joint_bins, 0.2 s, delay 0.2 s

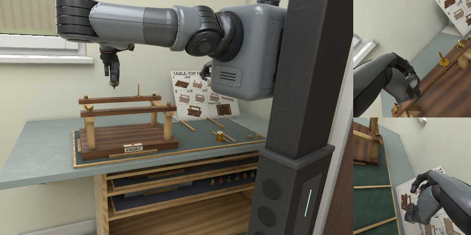R joints 15 82 -17 128 76 -56 12, 521 -261 240, -1 0 -100, 83 56 0, 14, tips 17 26 108, 26 68 109, 6 44 75, -13 40 66. L joints 48 86 -51 121 73 -49 27, 579 248 254, 1 0 -100, -90 43 0, 33, tips 17 -22 123, 26 -72 124, 6 -73 124, -14 -43 56. Torso joints 710. Base. Camera -419 670 432, 76 -58 -29, -60 -80 4

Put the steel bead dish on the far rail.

128 128 127 128 127 128 128 37 128 128 128 128 128 128 128 128 128 128 128 128 123 125 128 123 125 131 127 49 128 128 128 128 128 128 128 128 128 128 128 128 129 128 128 128
